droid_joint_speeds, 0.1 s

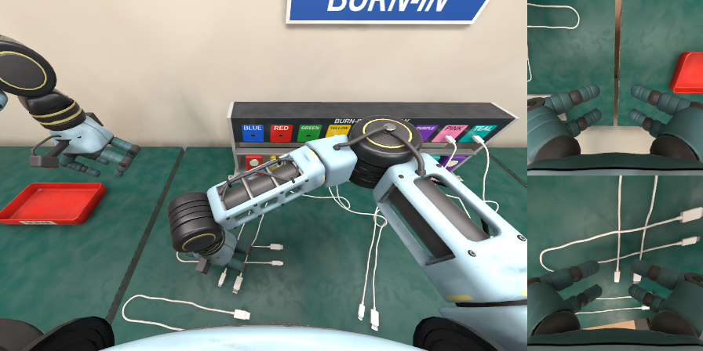R joints 93 -5 -98 109 88 -83 -140, 255 101 57, 5 -2 -100, -26 -97 0, 33, tips 19 -25 109, 19 25 110, -19 25 109, -19 -25 109. L joints 134 77 -116 114 105 -101 -54, 400 347 211, 0 0 -100, -1 100 0, 34, tips 19 25 110, 19 -25 109, -19 -25 109, -19 25 110. Torso joints 626. Base. Head 0 50. Camera 130 3 521, 64 0 -77, 0 -100 0

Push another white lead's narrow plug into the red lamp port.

[-0.04, -0.02, -0.10, 0.01, -0.10, 0.05, 0.08, 0.72, 0.000, 0.026, 0.000, 0.000, -0.015, 0.004, 0.000, -0.027, 0.000, 0.000, 0.031, -0.005, 0.00, 0.00, 0.00, 0.00, 0.00, 0.00, 0.00, 0.70, 0.000, 0.000, 0.000, 0.000, 0.000, 0.000, 0.000, 0.000, 0.000, 0.000, 0.000, 0.000, 0.000, 0.000, 0.000, 0.00, 0.00, 0.00]
